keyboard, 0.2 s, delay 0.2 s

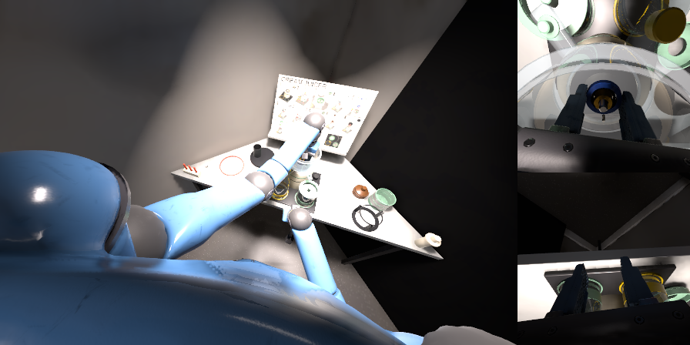R 149 764 277, 6 92 40, -99 0 16, 44. L 206 649 506, 1 100 2, -87 0 49, 44. Base. Camera 1625, 0 83 55, 100 0 0

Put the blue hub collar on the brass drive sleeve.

L> z11
